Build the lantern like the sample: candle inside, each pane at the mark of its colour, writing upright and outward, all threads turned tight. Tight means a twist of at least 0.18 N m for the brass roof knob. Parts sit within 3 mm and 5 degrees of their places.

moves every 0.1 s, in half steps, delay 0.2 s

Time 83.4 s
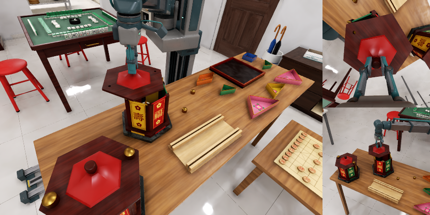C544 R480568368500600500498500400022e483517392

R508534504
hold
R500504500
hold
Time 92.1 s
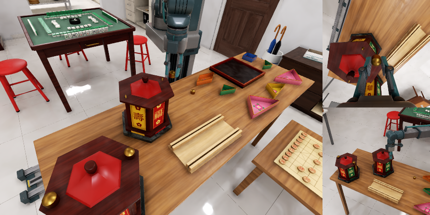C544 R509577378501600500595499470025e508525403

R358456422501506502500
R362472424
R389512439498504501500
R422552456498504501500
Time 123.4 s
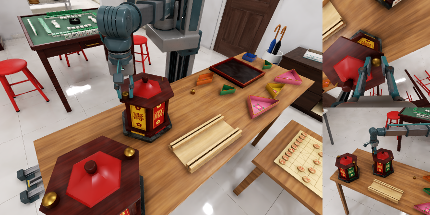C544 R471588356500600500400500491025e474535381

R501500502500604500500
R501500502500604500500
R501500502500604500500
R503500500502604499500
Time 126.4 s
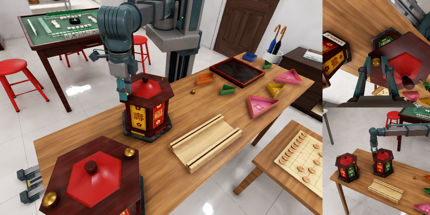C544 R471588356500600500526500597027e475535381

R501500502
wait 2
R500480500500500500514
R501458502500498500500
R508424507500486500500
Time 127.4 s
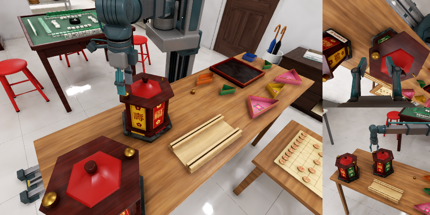C544 R472578357500600500519500598052e475526382

R611506607500420500500
R615532609500420500500
R616540610500420500500
R616542610500416500500
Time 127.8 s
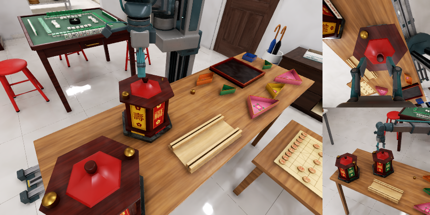C544 R486571371500600500478500598052e488520395

R616542610500416500500
R616542610502414499500
R615542609502414499500
R615542609502412499500
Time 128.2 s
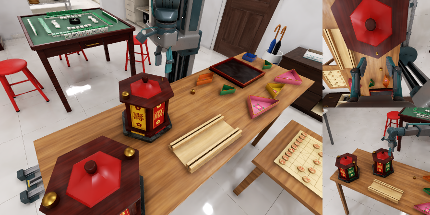C544 R505577389500600499436500577052e505526413

R615544609500412500500
R614552607500412500500
R608566603500410500500
R600586595502410499500
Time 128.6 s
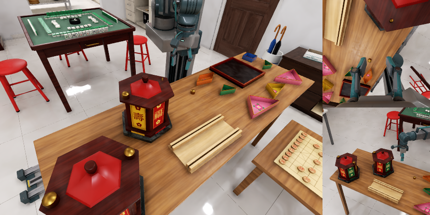C544 R525584406500600500407500537052e522533431

R588604584502412499500
R571624567502418499500
R553636550500428500500
R534634532500442500500
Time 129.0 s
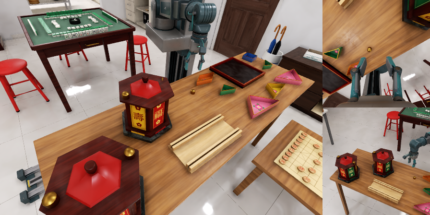C544 R542597422500600500401500487052e536544446

R519620518500458500500
R509594508500474500500
R502570503
R500540500
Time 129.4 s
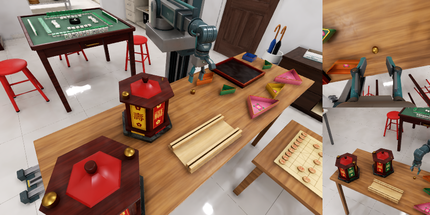C544 R549619429499600500412499452052e541562453

R500520500
hold
hold
hold
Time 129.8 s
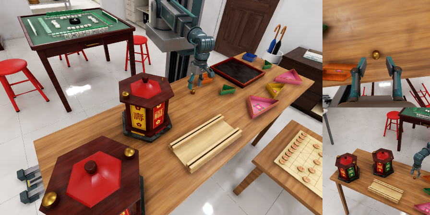C544 R549628429499600500415499448052e542570453

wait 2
R498516501
R497532502
R497546502
R498546501
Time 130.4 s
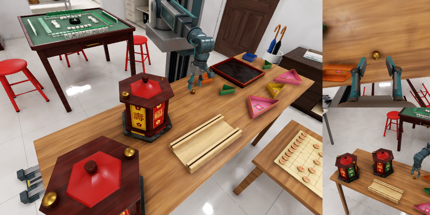C544 R549629429499600500415499448052e542570453

R500532500
R500518500
hold
R500502500500500500460
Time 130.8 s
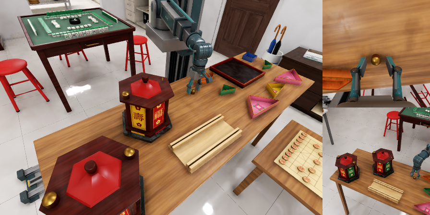C544 R549636430499600500415499448052e541576453

R500500500500500500460
R500500500500500500460
hold
R500500500500500500460
R500500500500500500464
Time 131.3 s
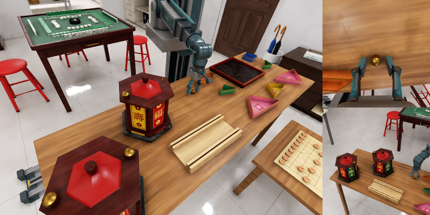C544 R549637430499600500415499448047e541577453

hold
hold
hold
hold
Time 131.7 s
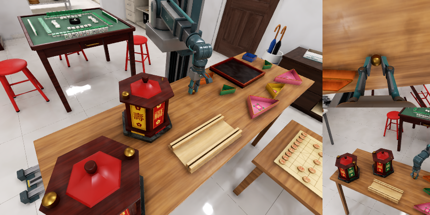C544 R549637430499600500415499448026e541577453

R500482500500496500500
R499462498500490500500
R495428496500474500500
R487404490502456499500
R476386478500434500500
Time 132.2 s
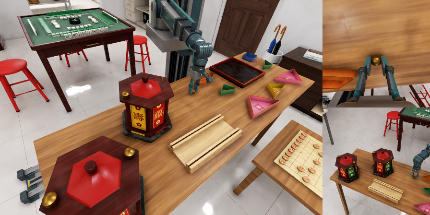C544 R549634430499600500416499446026e541575453

R463382465500416500500
R452388453500406500500
R441400445500400500500
R436410438500400500500
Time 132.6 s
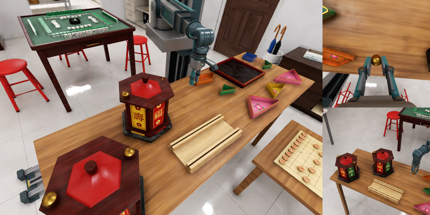C544 R546617427500600500437500422026e539561451

R430418435500400500500
R429424433501400502500
R428426434500398503500
R428426434498398501500
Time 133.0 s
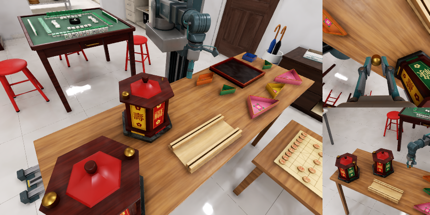C544 R536602417501600500488500401026e530548442

R426426433498398501500
R427422430500398500500
R423420428501400502500
R420416425500402500500
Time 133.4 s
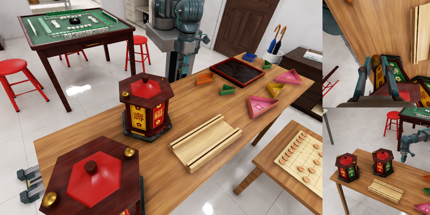C544 R524589407500600500544500410026e521537431

R418418424500404500500
R426448433500414500500
R442486446498426501500
R466520468498452501500
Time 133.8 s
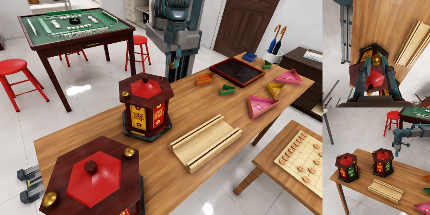C544 R511576394500600500585500447026e510525419

R484534485498474501500
R496530495
hold
hold
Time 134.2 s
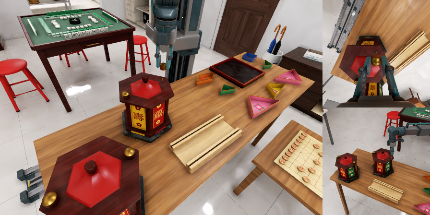C544 R503576387500600500598500478026e503525412

hold
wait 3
R500502500
R500506500
R500512500
